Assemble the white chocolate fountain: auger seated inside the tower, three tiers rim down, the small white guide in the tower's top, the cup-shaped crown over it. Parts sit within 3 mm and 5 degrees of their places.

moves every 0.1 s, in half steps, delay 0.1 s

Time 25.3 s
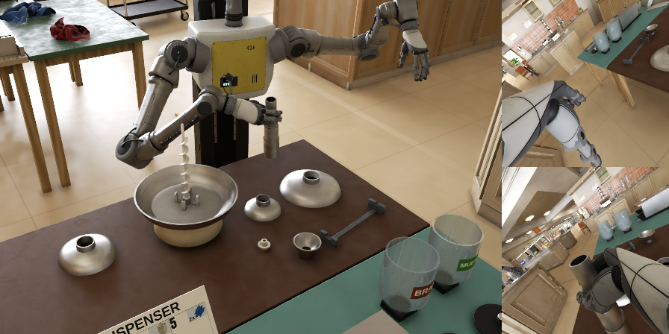C533 R527702642581534547550500414014t516535633i524564634m506567634r489548561e404737633 L652683696500600500466500594104t509510633i525388635m507387635r489387631e631692783

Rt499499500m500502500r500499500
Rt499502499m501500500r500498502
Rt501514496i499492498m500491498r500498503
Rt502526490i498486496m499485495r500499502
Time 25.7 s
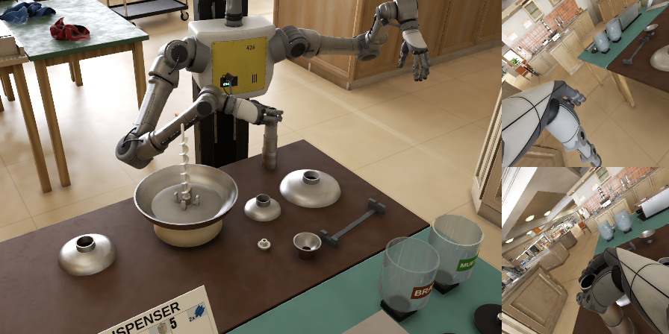C533 R527701642581534547550500414016t516535633i525567635m507568634r489546562e404737633 L652683696500600500466500594104t509510633i525388635m507387635r489387631e631692783

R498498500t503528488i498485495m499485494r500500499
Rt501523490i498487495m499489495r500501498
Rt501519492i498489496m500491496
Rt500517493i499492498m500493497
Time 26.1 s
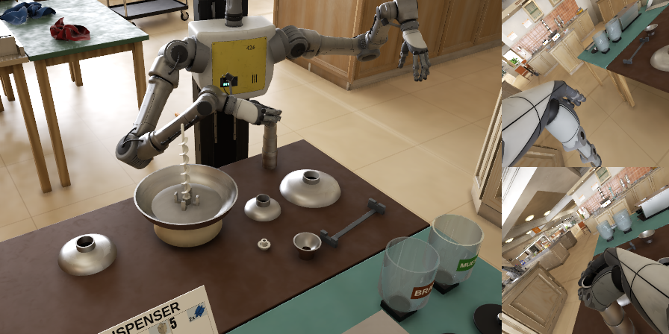C533 R527701642581534547550500414001t518543631i525560633m506560632r489547561e404737633 L652683696500600500466500594104t509510633i525388635m507387635r489387631e631692783

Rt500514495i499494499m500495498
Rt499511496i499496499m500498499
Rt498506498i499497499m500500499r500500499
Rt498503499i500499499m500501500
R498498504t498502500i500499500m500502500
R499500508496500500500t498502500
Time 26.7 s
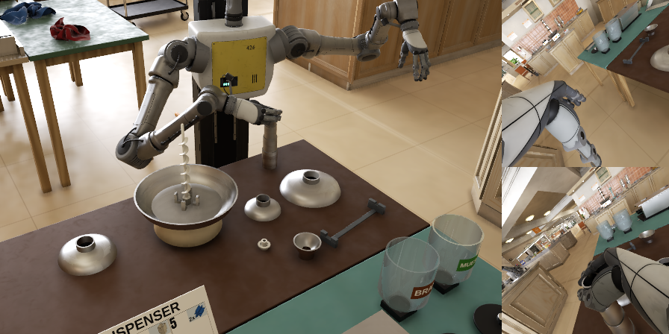C533 R527701642581534547550500414004t517540632i525562634m507561633r489547561e404737633 L652683696500600500466500594104t509510633i525388635m507387635r489387631e631692783

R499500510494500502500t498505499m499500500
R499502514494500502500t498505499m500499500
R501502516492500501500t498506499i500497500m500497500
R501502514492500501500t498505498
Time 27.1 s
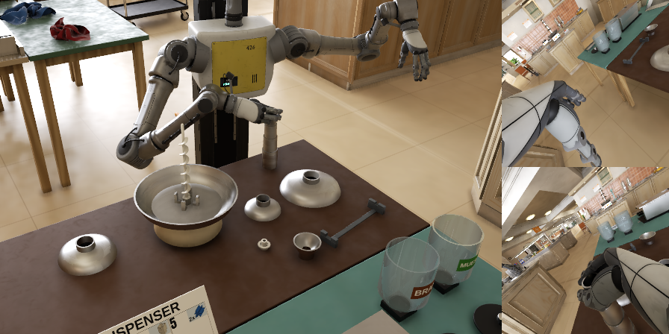C533 R527702644581537546550497414006t517540632i525562634m506562633r489547560e405737632 L652683696500600500466500594104t509510633i525388635m507387635r489387631e631692783

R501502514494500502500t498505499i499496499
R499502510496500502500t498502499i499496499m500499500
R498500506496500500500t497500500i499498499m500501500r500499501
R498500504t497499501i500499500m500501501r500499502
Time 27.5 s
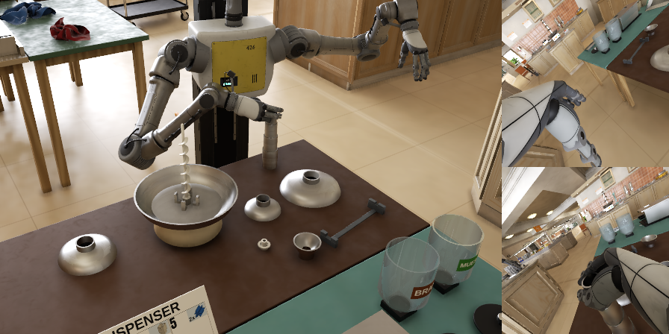C533 R528702647580540544550494414005t517540633i525562635m507560634r489547560e406737632 L652683696500600500466500594104t509510633i525388635m507387635r489387631e631692783

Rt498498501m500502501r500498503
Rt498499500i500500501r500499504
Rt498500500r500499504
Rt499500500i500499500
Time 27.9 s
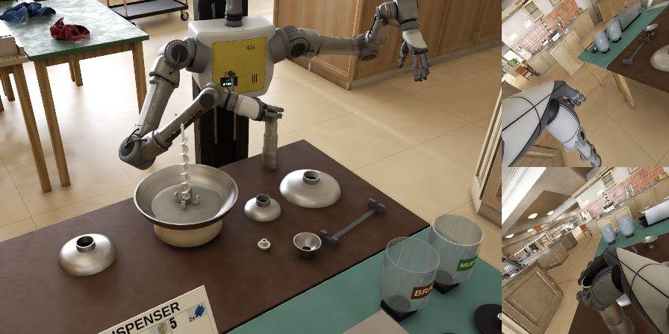C533 R528702647580540544550493414010t516537634i526564636m507562635r489545563e407737632 L652683696500600500466500594104t509510633i525388635m507387635r489387631e631692783

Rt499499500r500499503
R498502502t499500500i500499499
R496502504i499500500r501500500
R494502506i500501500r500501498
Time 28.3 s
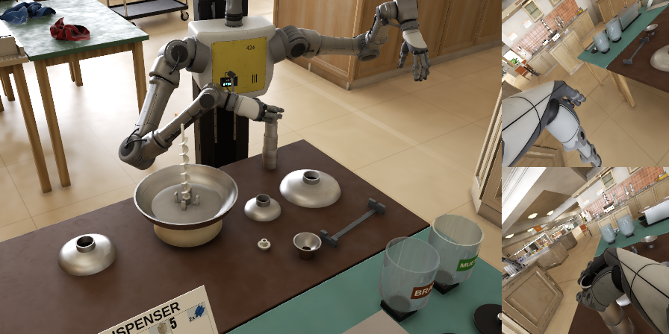C533 R528703647580540544550493414012t516535634i526564636m507562635r489544567e406737632 L652683696500600500466500594104t509510633i525388635m507387635r489387631e631692783

Rm500501500
Rt500499500i500501500m500502500
Rt500498500i500502500m500502500
Rt499496500i500504500m500504500
